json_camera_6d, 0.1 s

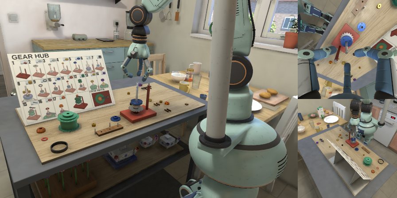R -51 -94 886, -8 92 39, -76 -31 57, 46, tips 0 -38 140, 24 14 133, -24 14 133. Base. Camera 466, 8 -92 -39
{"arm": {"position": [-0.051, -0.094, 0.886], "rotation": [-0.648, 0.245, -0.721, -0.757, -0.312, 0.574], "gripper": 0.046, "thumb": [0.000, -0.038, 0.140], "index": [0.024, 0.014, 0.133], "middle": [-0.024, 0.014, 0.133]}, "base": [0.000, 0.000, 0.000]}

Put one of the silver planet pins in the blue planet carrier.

{"arm": {"position": [-0.065, -0.087, 0.877], "rotation": [-0.655, 0.242, -0.716, -0.751, -0.314, 0.581], "gripper": 0.027, "thumb": [0.000, -0.028, 0.132], "index": [0.017, 0.010, 0.132], "middle": [-0.017, 0.010, 0.132]}, "base": [0.000, 0.000, 0.000]}
